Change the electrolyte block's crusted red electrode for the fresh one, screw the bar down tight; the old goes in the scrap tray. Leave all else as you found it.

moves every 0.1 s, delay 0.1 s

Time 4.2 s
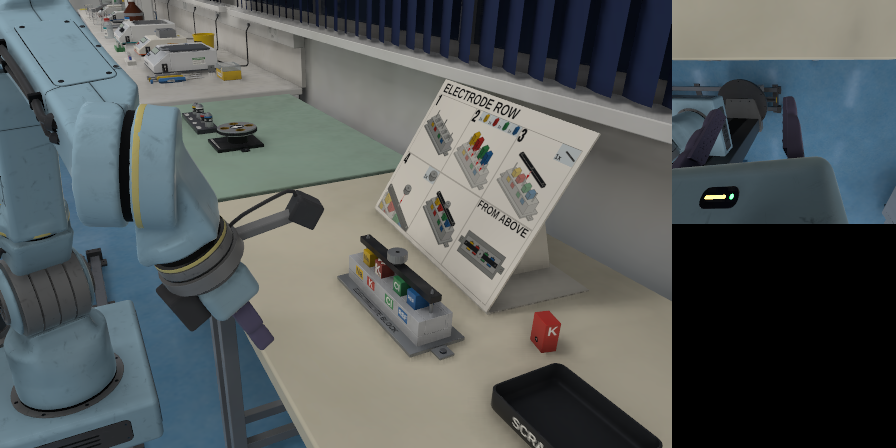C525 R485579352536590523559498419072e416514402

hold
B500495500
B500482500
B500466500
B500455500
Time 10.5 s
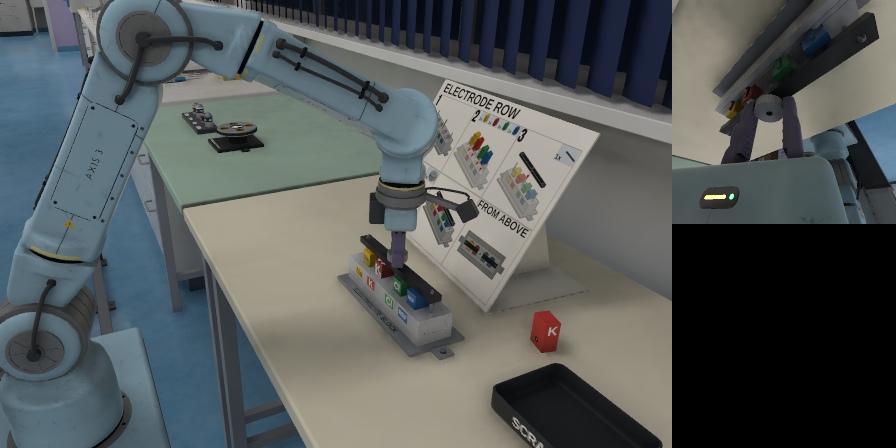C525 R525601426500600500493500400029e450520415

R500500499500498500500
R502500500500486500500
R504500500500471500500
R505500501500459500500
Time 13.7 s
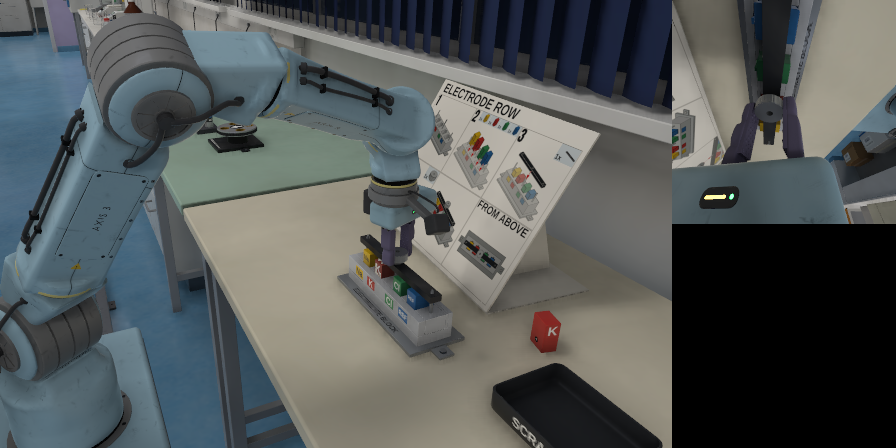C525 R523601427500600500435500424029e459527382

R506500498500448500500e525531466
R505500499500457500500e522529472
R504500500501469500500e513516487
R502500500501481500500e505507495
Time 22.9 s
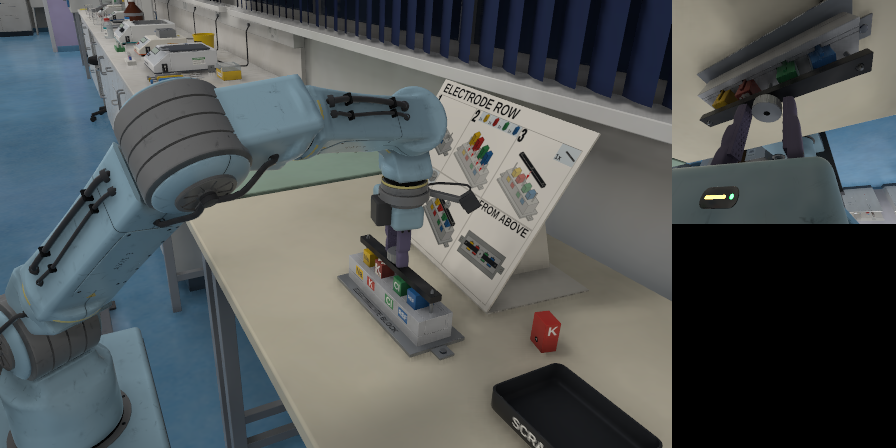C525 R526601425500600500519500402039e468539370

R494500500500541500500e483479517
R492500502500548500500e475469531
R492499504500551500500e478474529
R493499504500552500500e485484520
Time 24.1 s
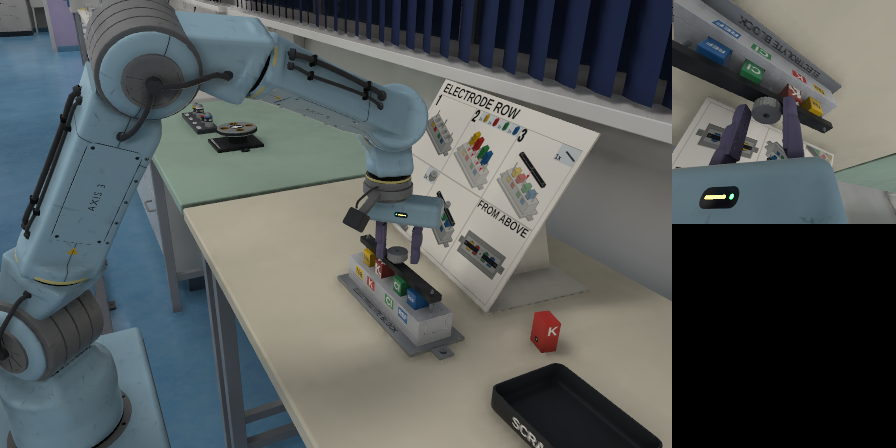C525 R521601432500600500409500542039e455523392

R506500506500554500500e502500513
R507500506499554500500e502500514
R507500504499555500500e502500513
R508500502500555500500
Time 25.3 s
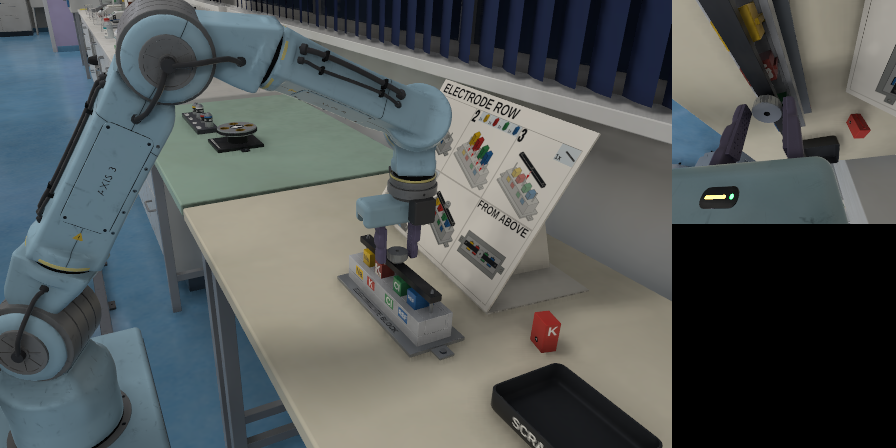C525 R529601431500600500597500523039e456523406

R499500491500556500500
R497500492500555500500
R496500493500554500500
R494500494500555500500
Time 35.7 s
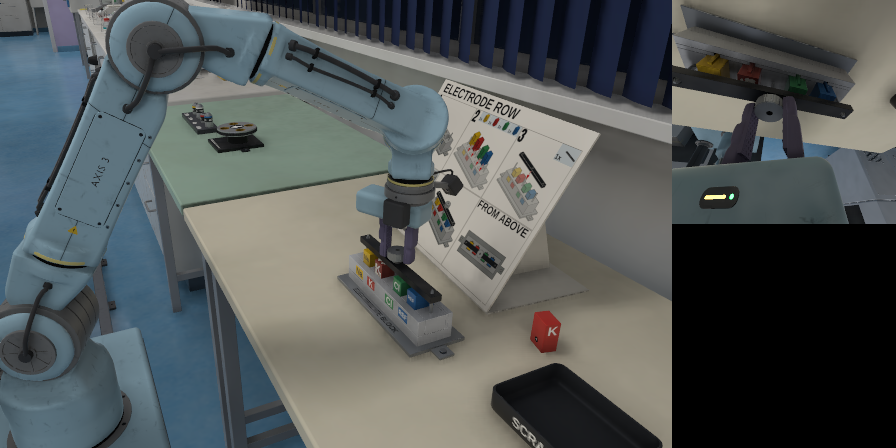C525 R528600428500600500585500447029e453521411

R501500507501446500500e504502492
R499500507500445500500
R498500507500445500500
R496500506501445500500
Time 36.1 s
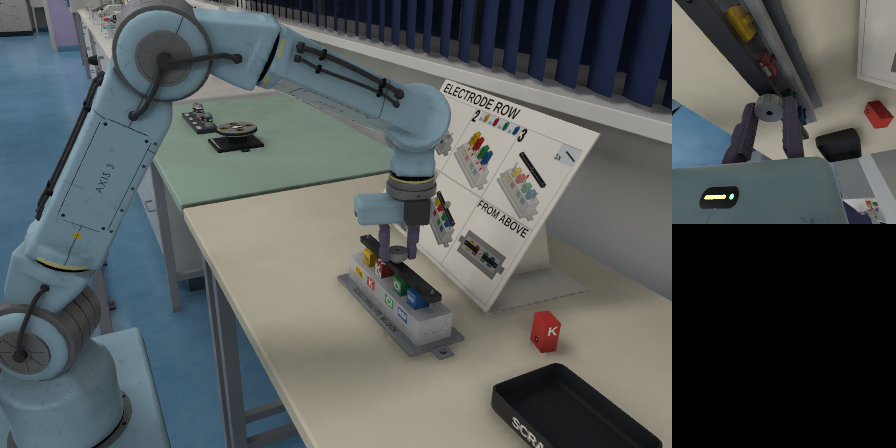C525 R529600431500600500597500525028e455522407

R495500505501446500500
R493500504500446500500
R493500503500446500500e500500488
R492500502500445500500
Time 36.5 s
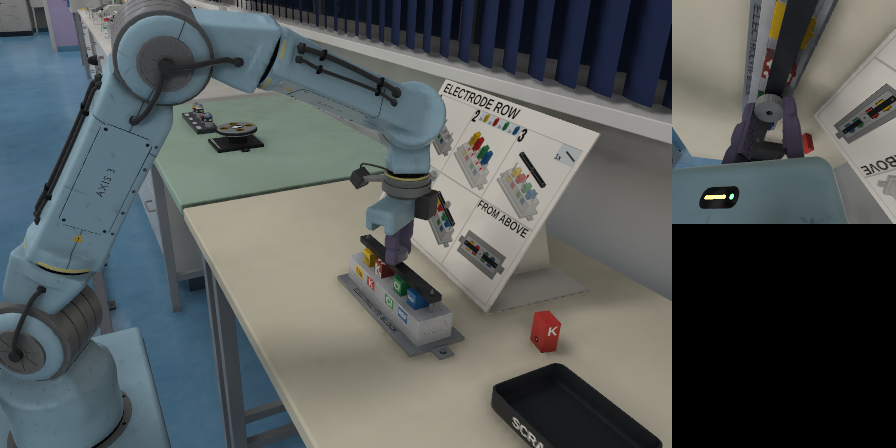C525 R527600433500600500548500588028e456522404

R491500500500445500500
R491500498500446501500
R492500497500445501500
R493500495500447501500e499501485
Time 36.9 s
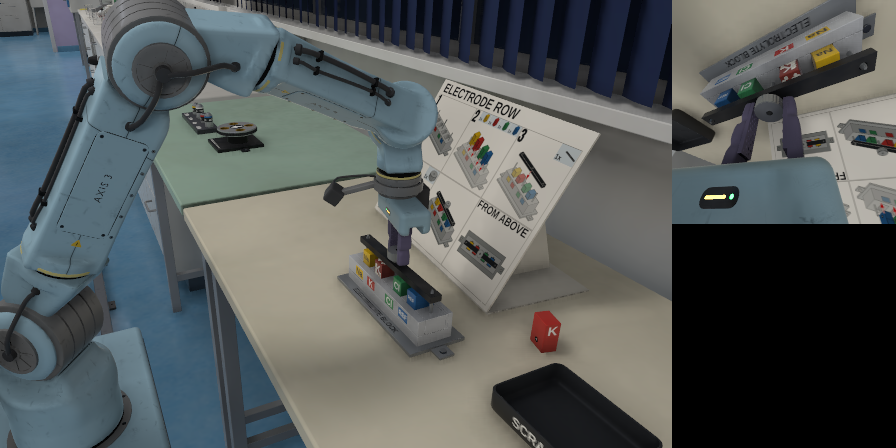C525 R524600433500600500468500595028e455522399

R493500494500446501500e500502484
R494500493500446500500e500502484
R496500492500447500500
R497500492500448501500
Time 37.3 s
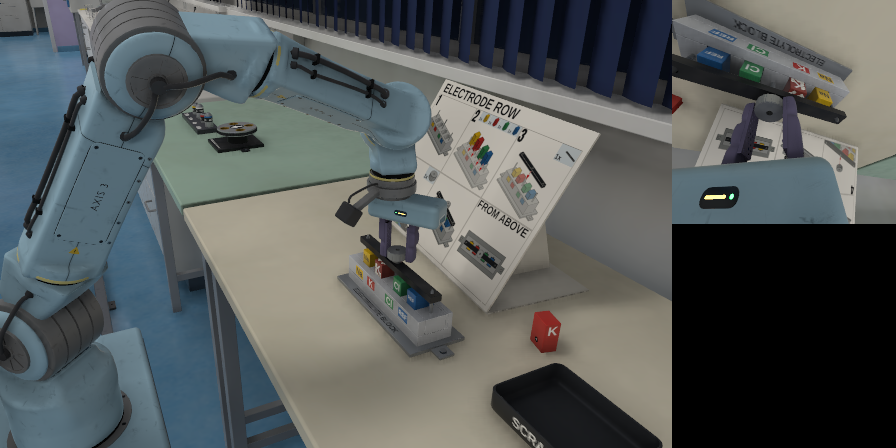C525 R522600432501600500409501542029e455523393

R499500492500449501500
R500500492500449501500
R502500492500449500500
R503500492500448500500e508508482
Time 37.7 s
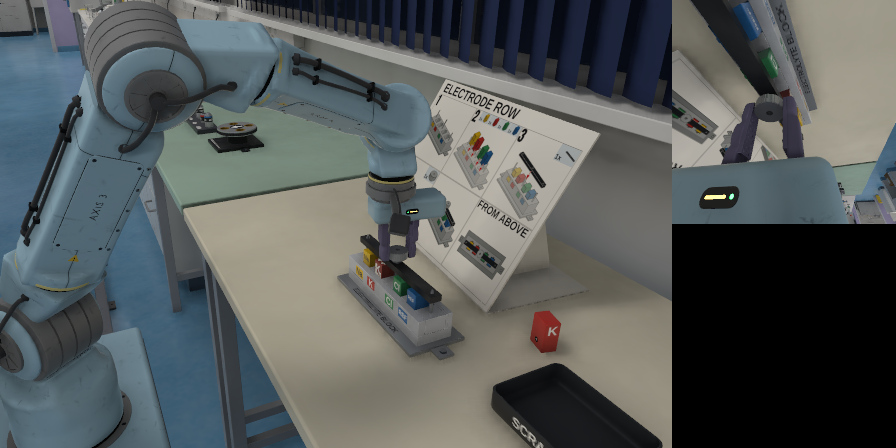C525 R522600429500600500406500466028e456524387

R504500493500448501500e510510482
R505500494500449501500e510510485
R506500496500449500500e512514483
R506500497500448500500e521526472
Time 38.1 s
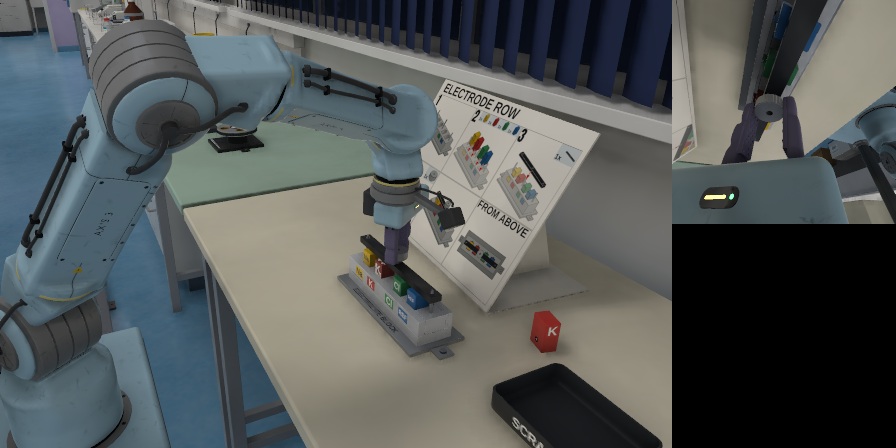C525 R523600427500600500457500410029e460528380

R506500498500453500500e525531470
R505500499501465500500e517521481
R503500500501478500500e508510493
R502500500500489500500
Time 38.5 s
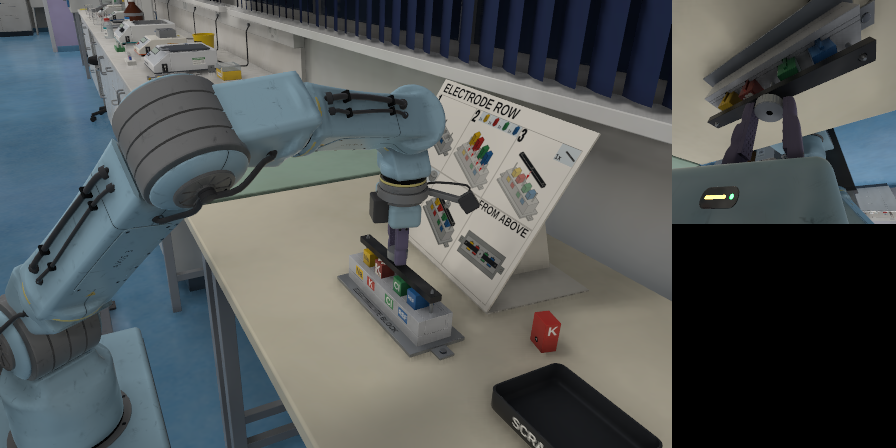C525 R526600426500600500517500401029e468538370

hold
hold
R501500498500501500510
R501500497500503500500
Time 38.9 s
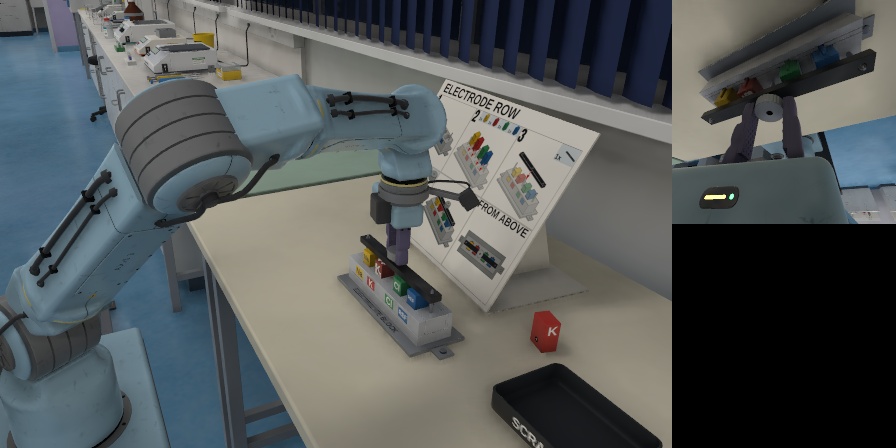C525 R526600426500600500523500403028e468539370

R498500497500515500500
R495500498500528500500
R493500500500541500500e483479516
R492501502500551500500e474467534
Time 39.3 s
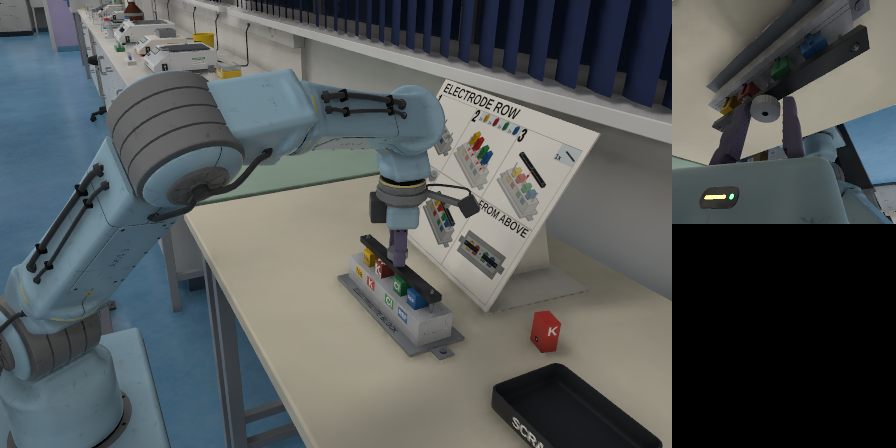C525 R525600425500600500494500400039e467537370

R492500504500554500500e473467539
R493499504500553500500e481479529
R495499505500553500500
R495500507500552500500
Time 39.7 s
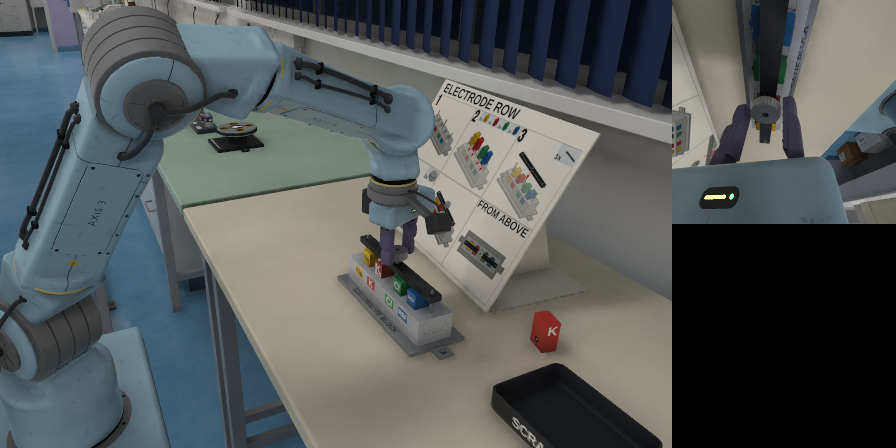C525 R522600426500600500431500428039e457525384

R497500508500553500500
R498499508499553499500
R500500508499554500500
R501500509500553500500e500498513
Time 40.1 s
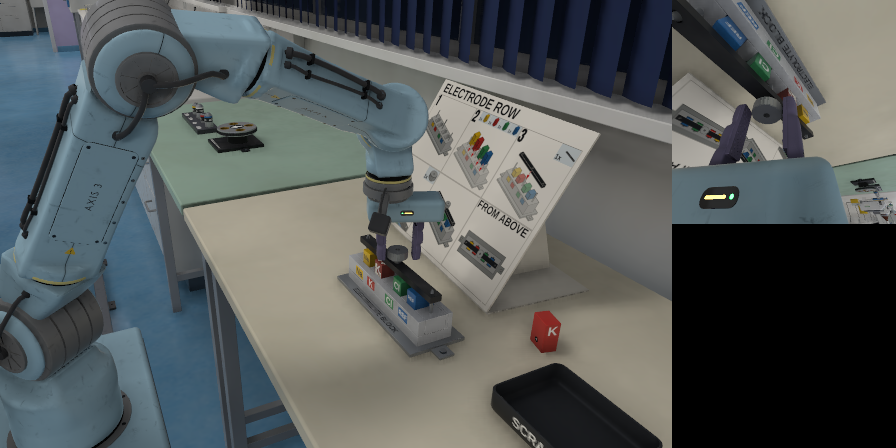C525 R521600430500600500400500509039e454522391

R504500507500552500500e501500511
R505500506499553500500e501500513
R506500507499554500500e502500514
R507500505500553500500e502500512
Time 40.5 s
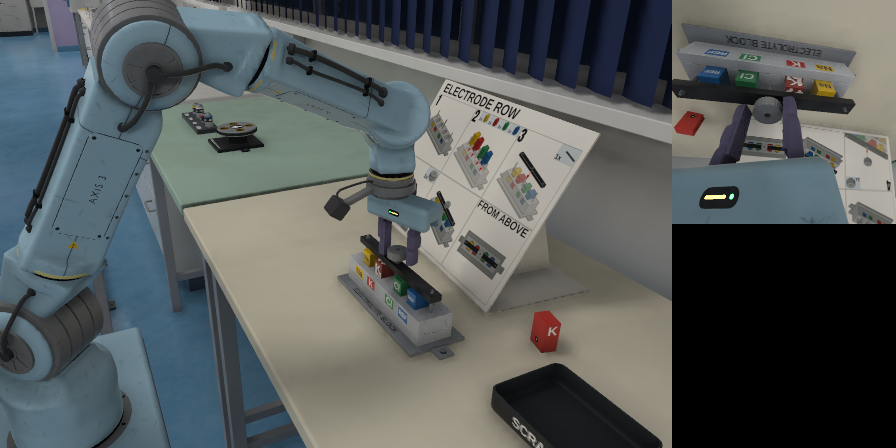C525 R522600433500600500429500571039e454522397

R507500503500553500500e503501511
R508500501500554500500
R509500500500555500500
R509500498499555500500
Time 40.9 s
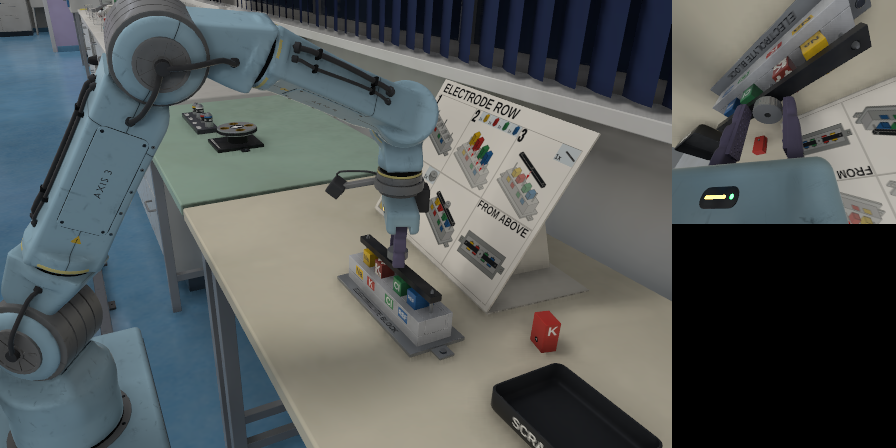C525 R526600434500600500512500599039e455522402

R508500496499556500500
R507500495500556500500
R506500493500556500500
R504500492500556500500e500500505
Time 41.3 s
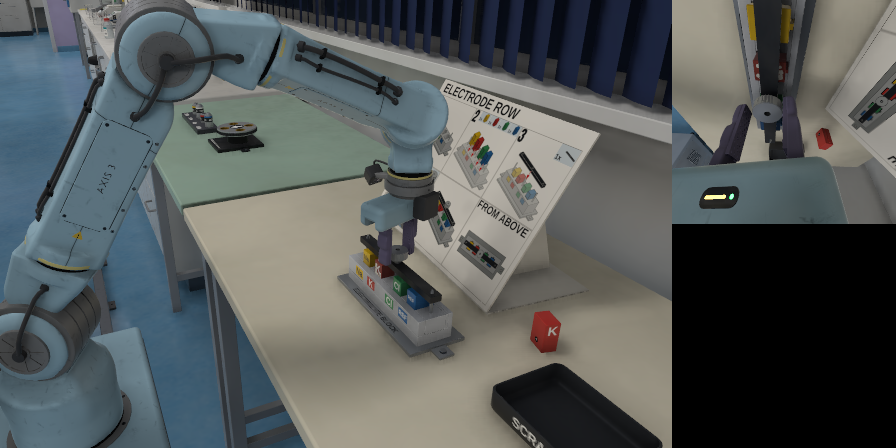C525 R529600432500600500581500558039e456522407

R502500492500556500500e498500504
R501500491500557500500e497499505
R499500492500555500500
R497500491500555500500
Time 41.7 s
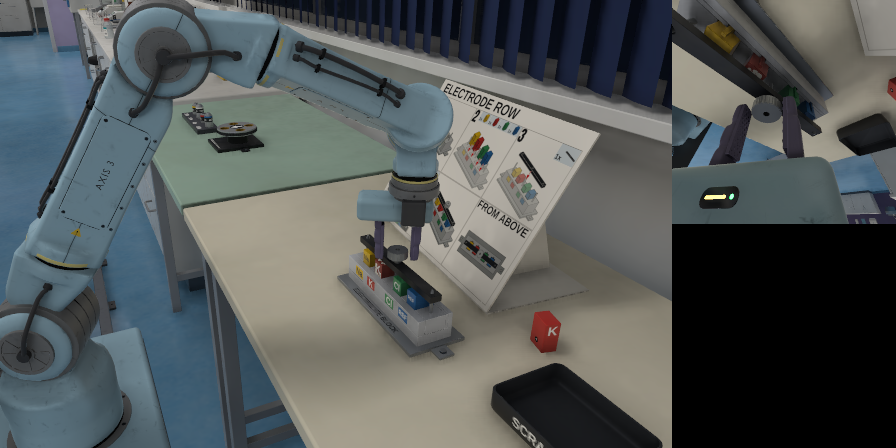C525 R530600429500600500598500478039e455522410

R495500492500556500500
R494500494500554500500
R493500496500549500500
R494500500500537500500
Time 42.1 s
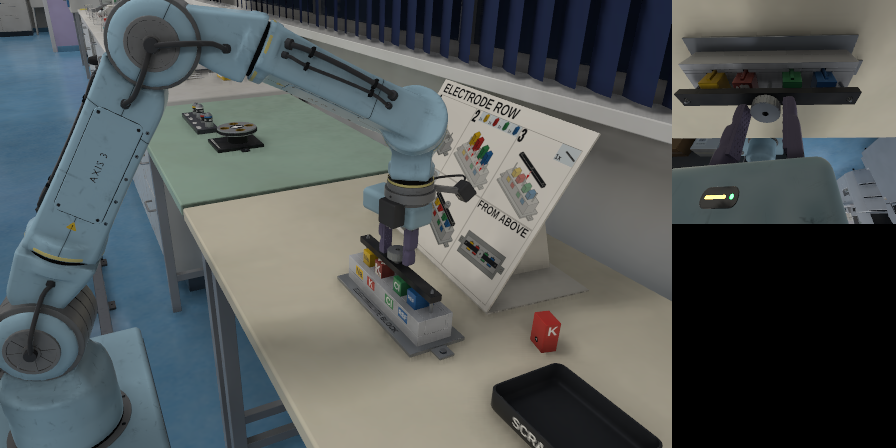C525 R527600426500600500551500414039e452521413

R496500502500523500500
R498500502500510500500
R499500500500502500461
R500500500
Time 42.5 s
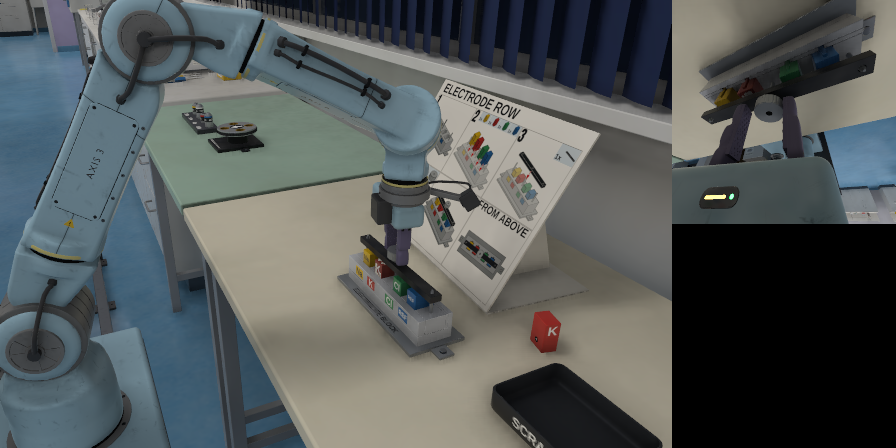C525 R526600426500600500524500403039e450520415

hold
hold
hold
hold
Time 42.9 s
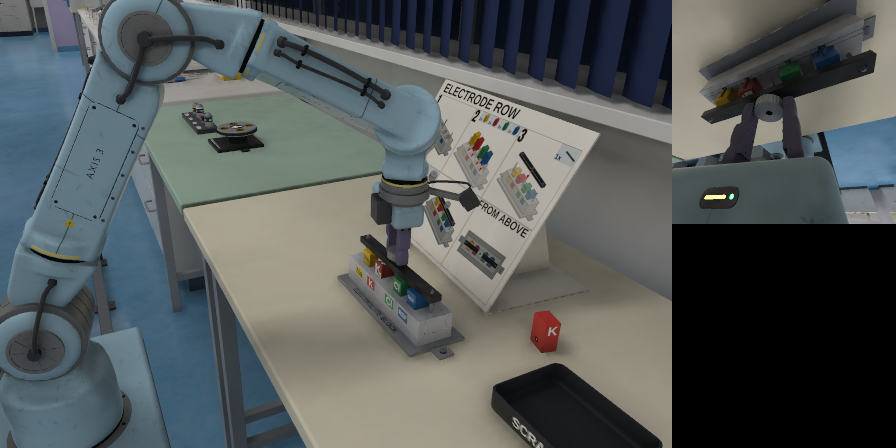C525 R526600426500600500524500403029e450520415

R501500500500495500500
R502500500500482500500
R504500501500468500500
R504500503500457500500e506502491
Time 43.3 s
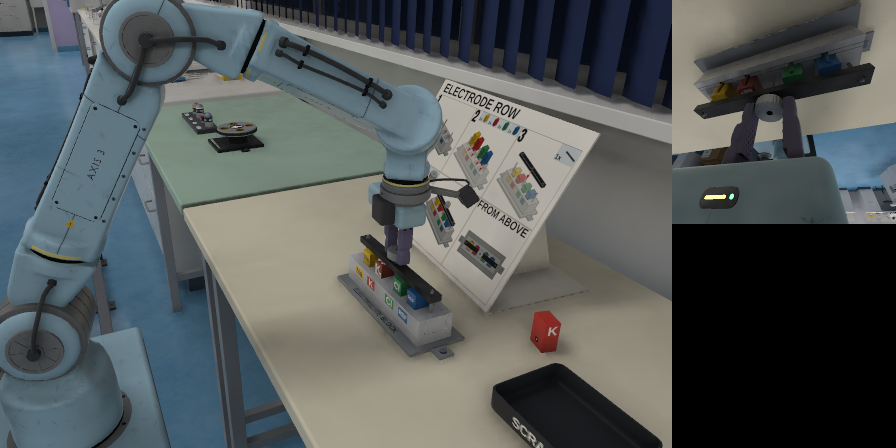C525 R526600427500600500542500409028e450520415

R504500504500450500500e507503490
R504500505500446500500e507503491
R503500506500444500500
R501500507500444500500
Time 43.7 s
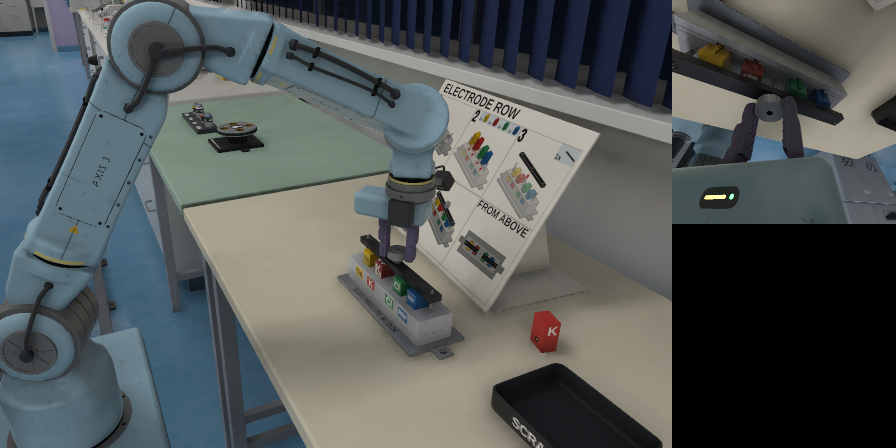C525 R528600428500600500592500462028e453521411

R499500507500443500500
R498500507501444500500
R496500506501444500500
R495500505500445500500
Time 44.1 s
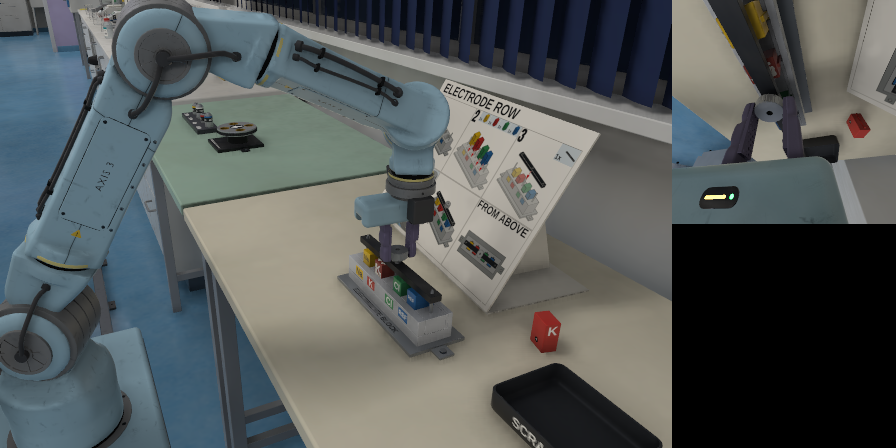C525 R529600431500600500590500544028e455522408

R494500504500445500500e501500489
R493500503500444500500e500500487
R492500501500445500500
R492500500500446500500
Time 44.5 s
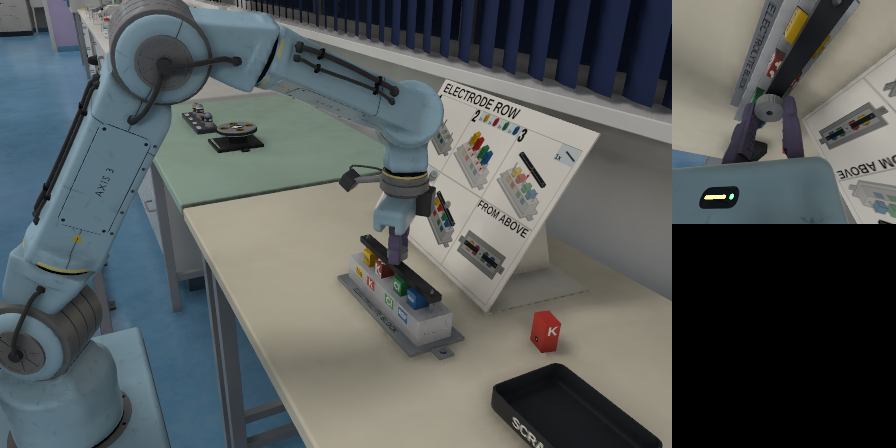C525 R526600433500600500528500596028e455522404

R492500498500446500500
R492500497500447500500
R493500496500447501500
R494500494500447501500e500501484
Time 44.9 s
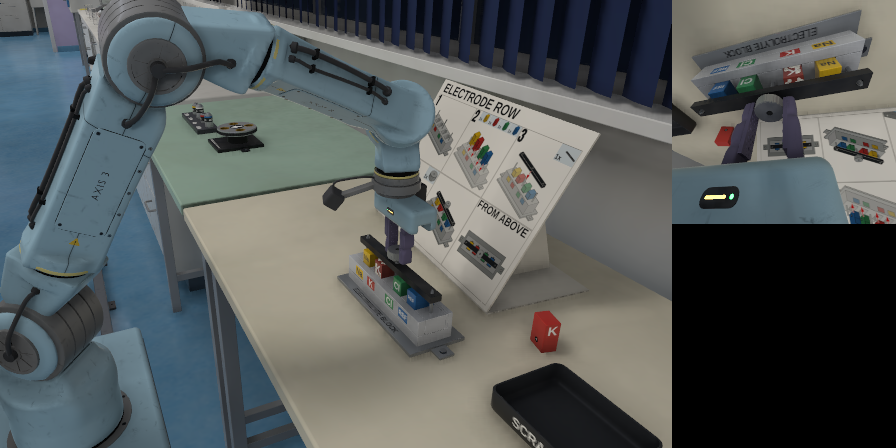C525 R524600433500600500450500586028e454522400

R495500493501448500500
R496500492501448500500
R497500492500447501500
R499500492500448501500
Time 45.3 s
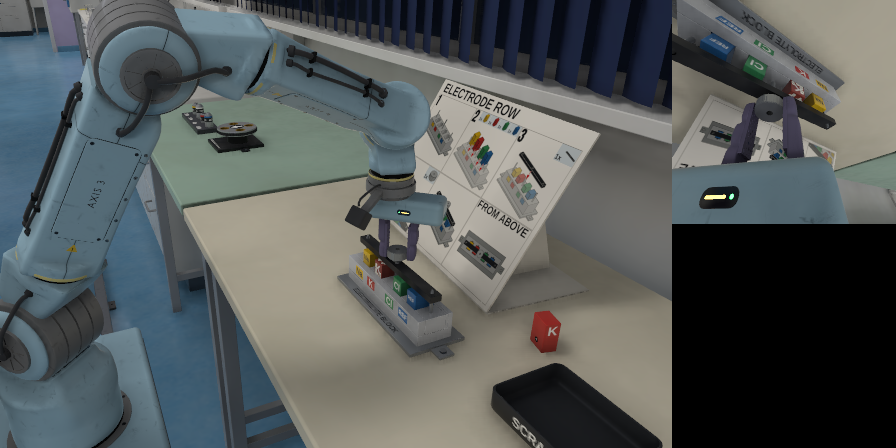C525 R522600431501600500403500525028e454522394

R500500492500447500500
R502500492500447500500e506506482
R503500492500446500500e508508481
R504500494500448500500e508509484
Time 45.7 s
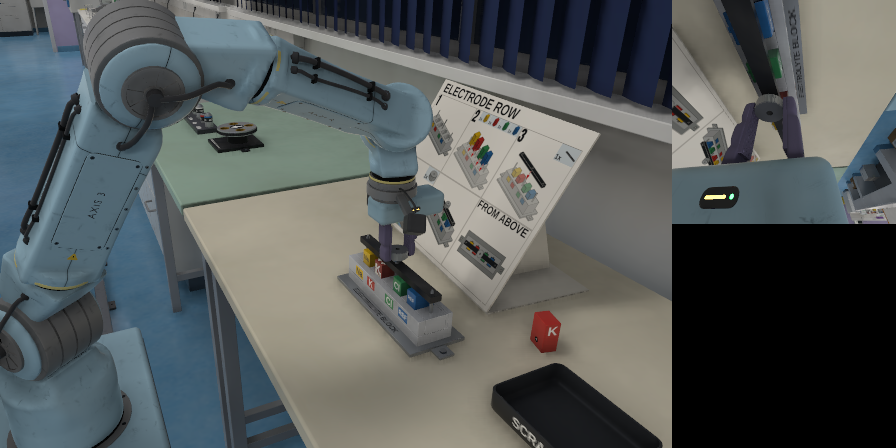C525 R522600428500600500414500448028e456524388

R505499495500447501500e513514478
R506498496500446501500e522525466
R507497498500446500500e528534461
R506498499501452500500e527535467
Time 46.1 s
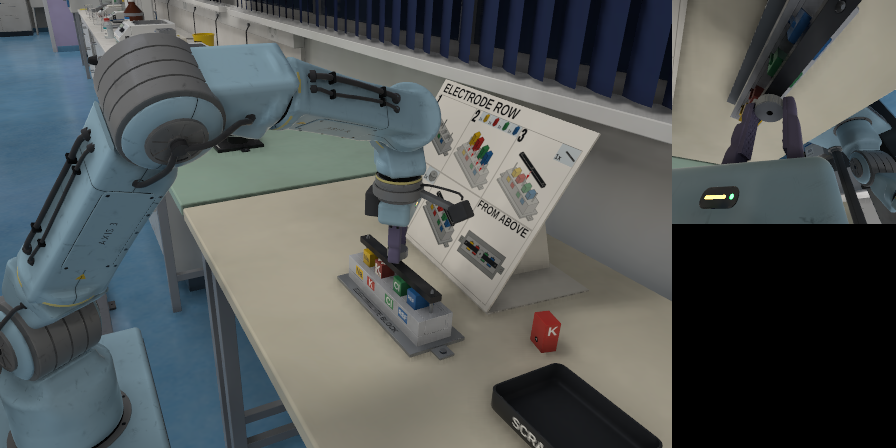C525 R524599426500600500477500403028e462530377

R505498500500465500500e517523482
R502499500500480500500
R501499500500492500500
hold
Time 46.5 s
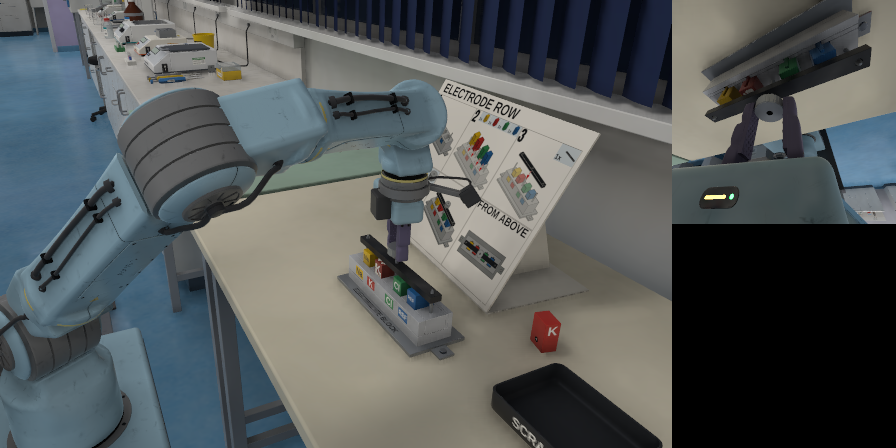C525 R526599426500600500522500402028e469540368

hold
R500496500500500500500
R500490500e500500499
R499483496500504500500e496497499
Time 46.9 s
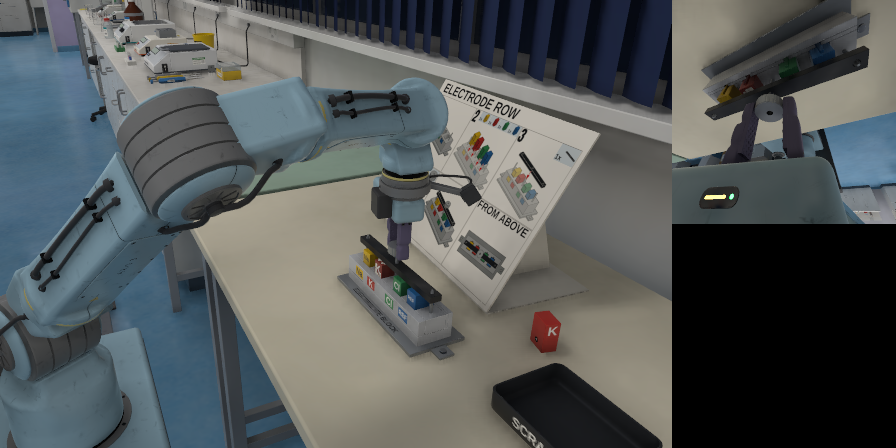C525 R526597426500600500523500403028e469540368

R499481489500511500500e490492498
R497486477500524500500e484490491
R497494465500536500500e480491484
R496500458500541500500e477492482
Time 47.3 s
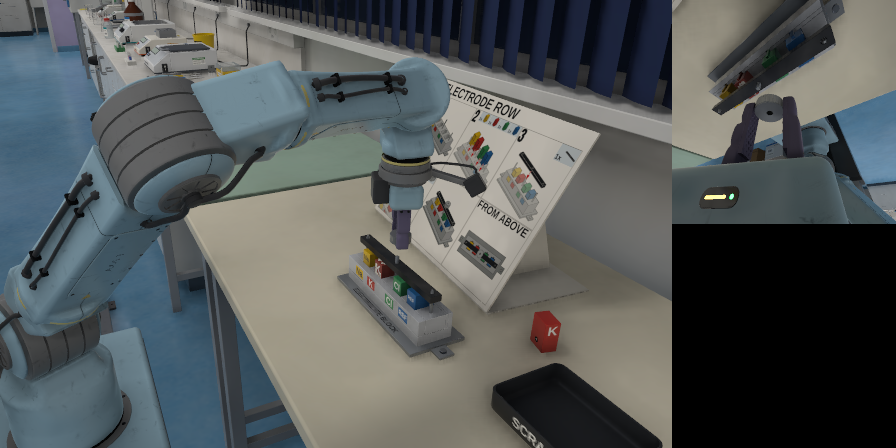C525 R525591419500600500497500400028e465538366

R495500458500542500500e477492483
R495500458499542500500e478493485
R496501458499542500500
R496507461500539500500
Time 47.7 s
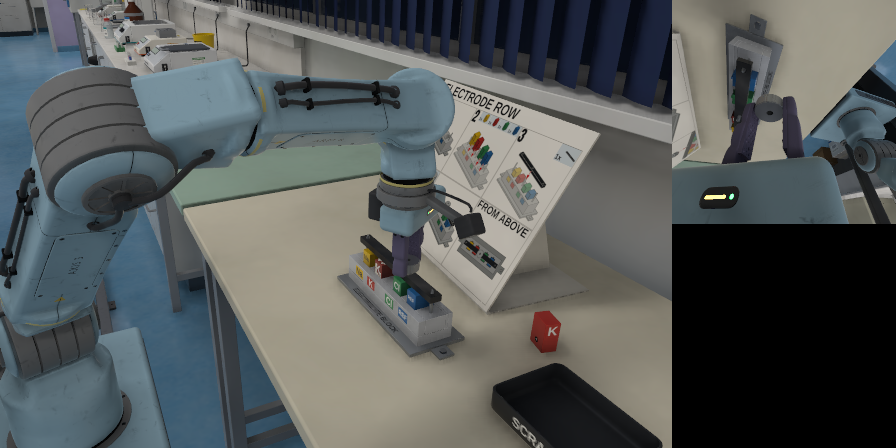C525 R523591401500600500438500421028e455534359

R497514464500536500500
R498528476500524500500
R498541487500513500500e505514484
R499546495500505500500e511519484
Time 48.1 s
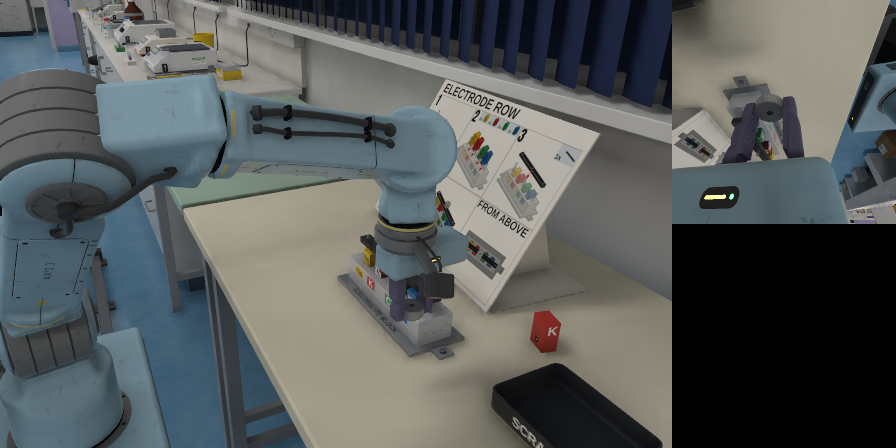C525 R521600388500600500410500456028e449534354

R500543499e513518487
R500534500e511514491
R500524500
R500515500
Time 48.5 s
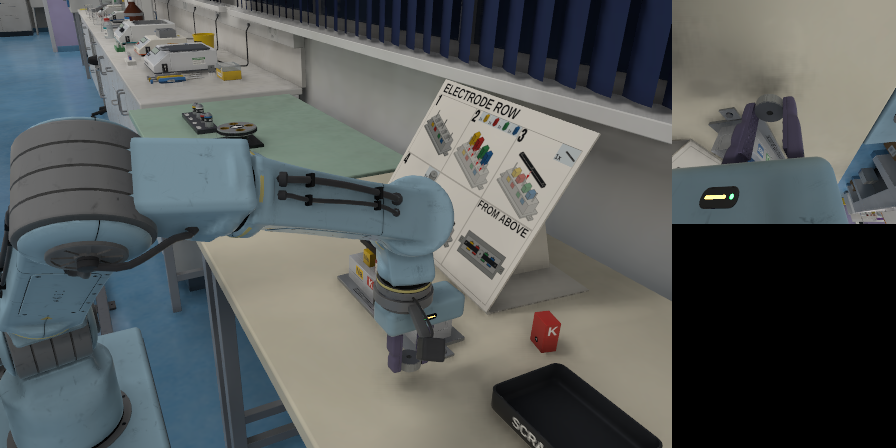C525 R521617387500600500409500458028e454541348

R500509500
hold
hold
hold
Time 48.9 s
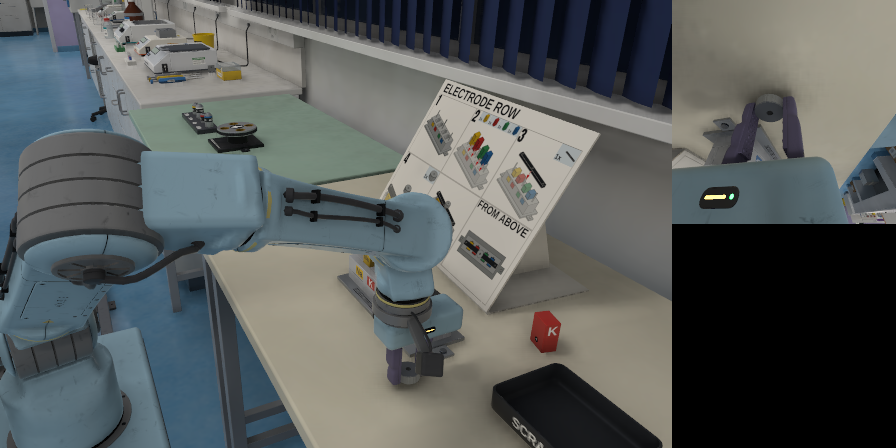C525 R521621387500600500409500458028e456543347

R500500500500501500511
hold
hold
hold
R499498500
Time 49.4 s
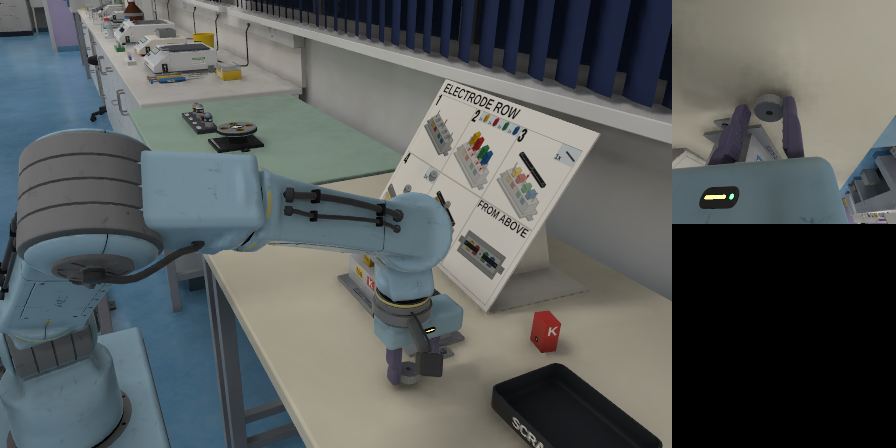C525 R521621387500600500409500459040e456543347

R497495499
R497488499
R499479499
R500470500
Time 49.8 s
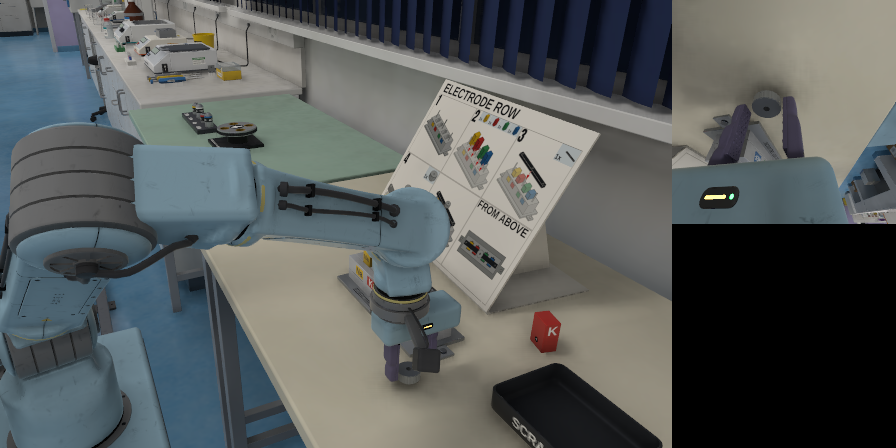C525 R521618387500600500409500459040e454542348

R500463500e489487508
R500460504e490486510
R500461510e493485514
R500468523500500500497e499487518
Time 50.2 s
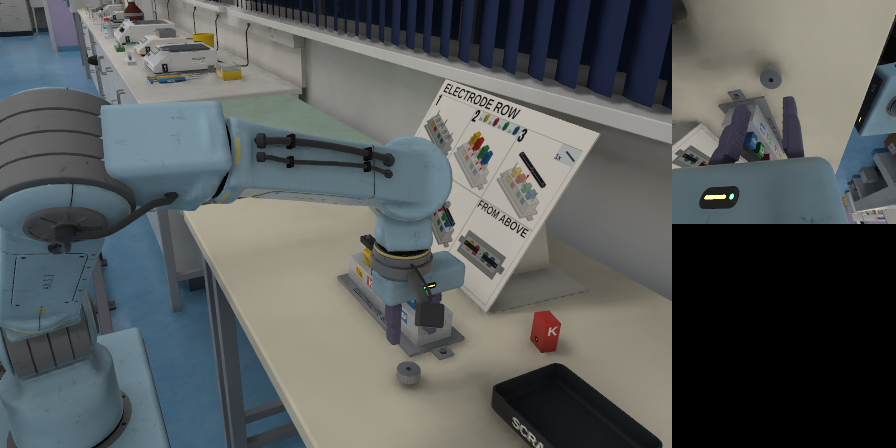C525 R521603387500600500409500459040e449536351

R501481537e508492521
R501492547500500500496e515496523
R500497550e518498523
R500499550e519500524
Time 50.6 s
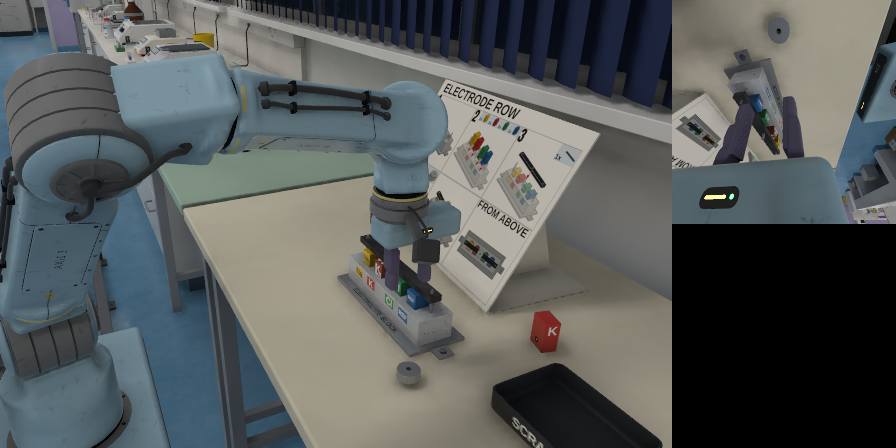C525 R521593401500600500409500459035e452532360

R501499549e520501525
R501503545e519503523
R500509534e517505517
R500516521500500500497e515507509
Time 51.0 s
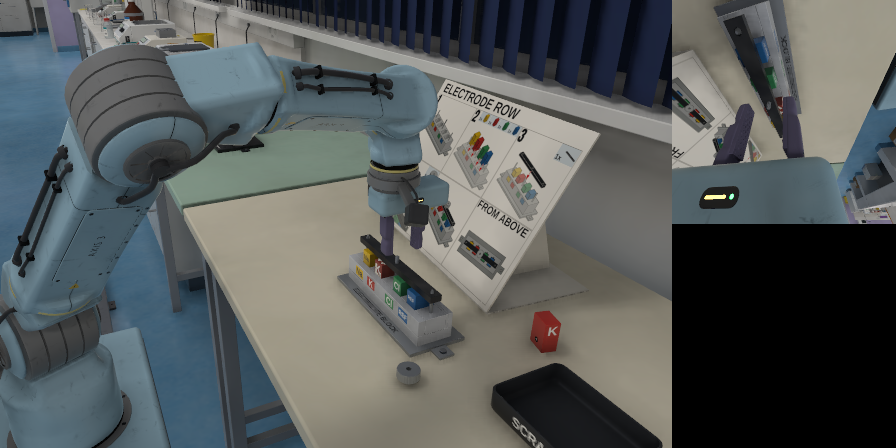C525 R521593422500600500409500459035e460532370

R500519510
R500519503
R501516500
R503511501
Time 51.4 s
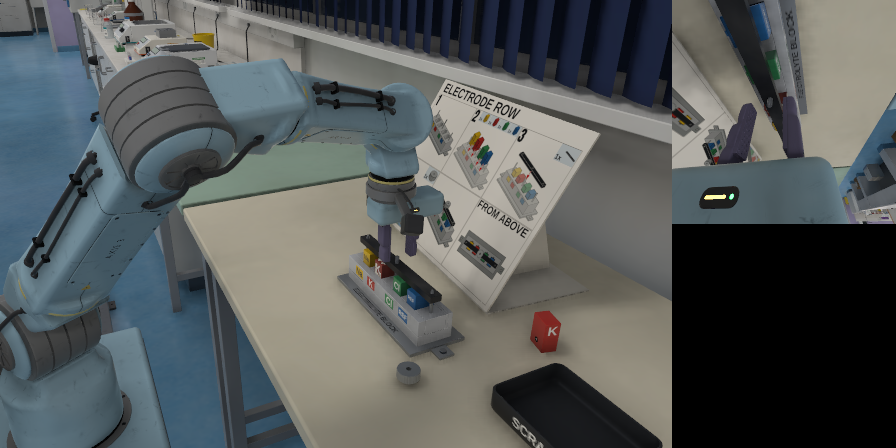C525 R522601428500600500409500459032e465535372

R504505502
R504502502
hold
hold
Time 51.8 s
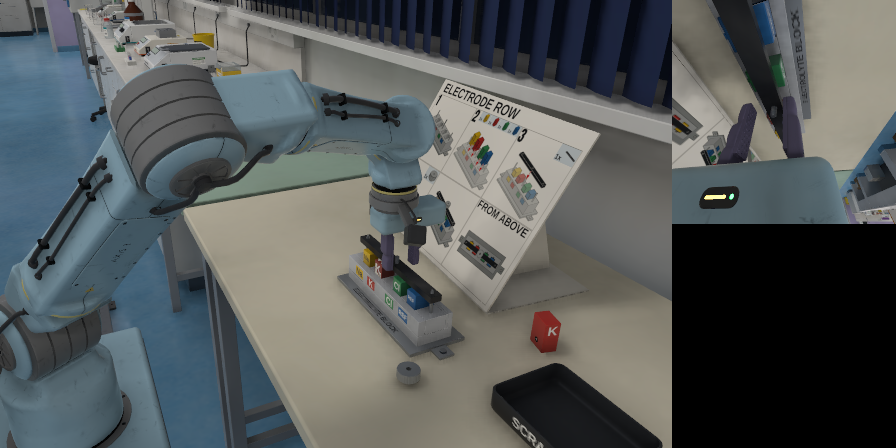C525 R523604429500600500409500459032e467536372

hold
R500500500500500500467
hold
hold
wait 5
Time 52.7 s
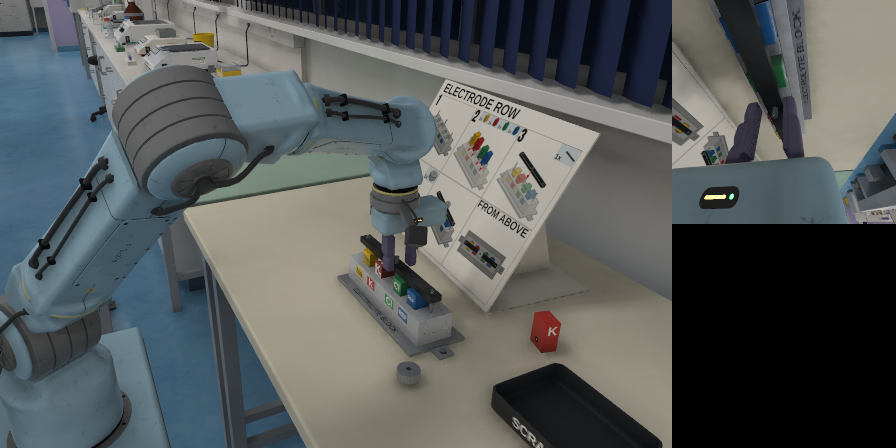C525 R523604429500600500409500459020e467536372

hold
hold
R500497500
R500493500
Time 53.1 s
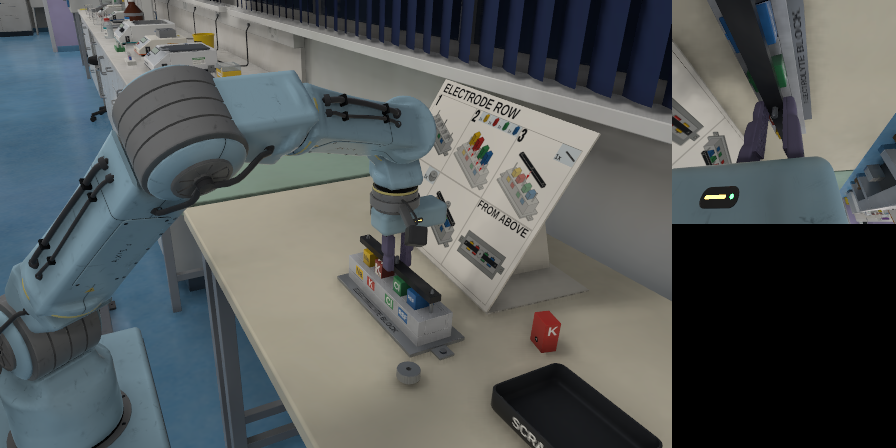C525 R523604429500600500409500459017e467536372

R500489500
R500485500
R497481499
R492477496e487491499
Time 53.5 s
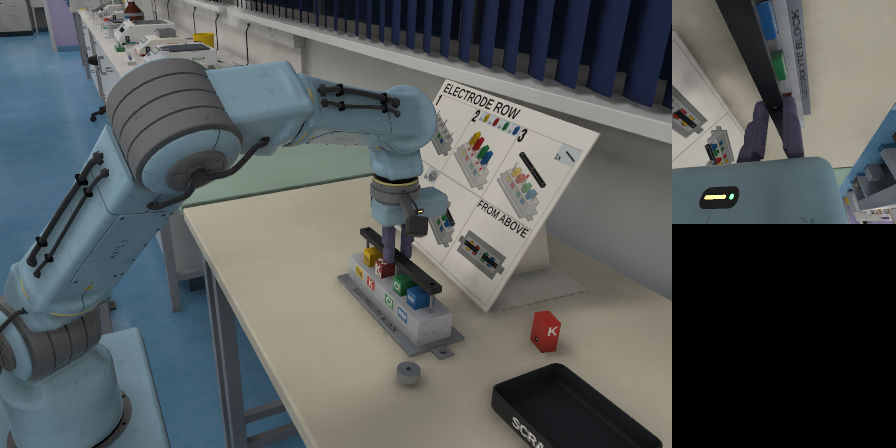C525 R523600429500600500409500459017e465535373

R481480491e479488493
R467490484e469484485
R458500480e463484481
R457508479e463488480
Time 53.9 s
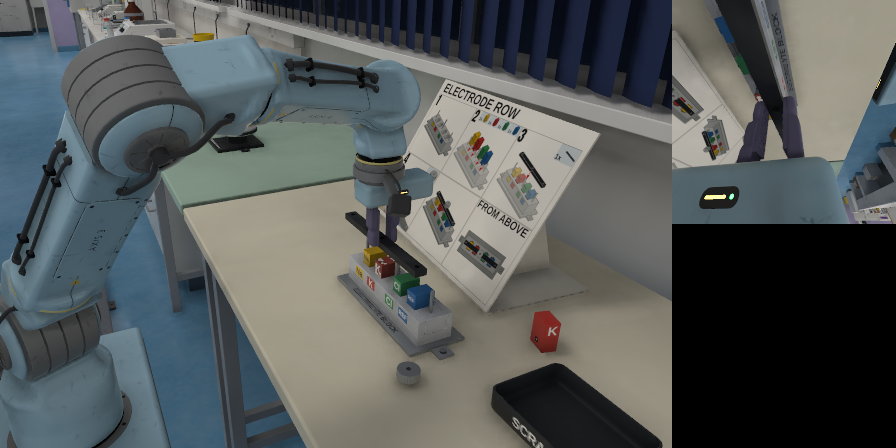C525 R517592426501600500409501459017e456529370

R465520483500500501500
R478535489
R490545495
R496545499
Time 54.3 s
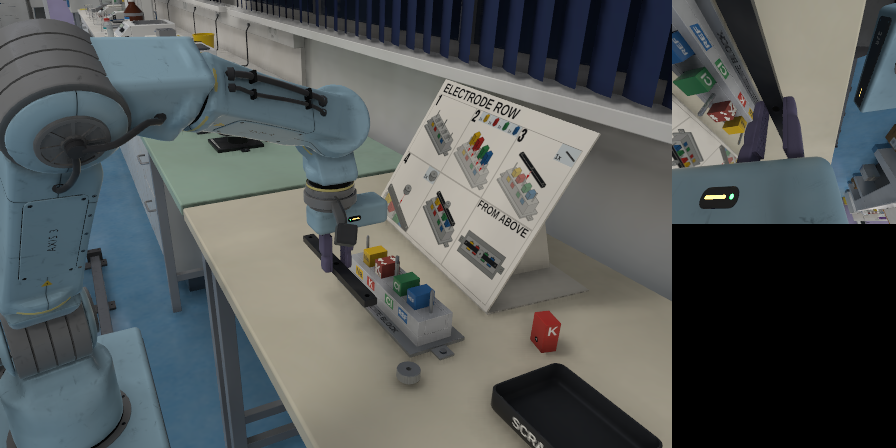C525 R501598419500600500409500459017e445527363

R498539500e519514495
R500530500e516512496
R500521500e511508498
R500512500e506504499
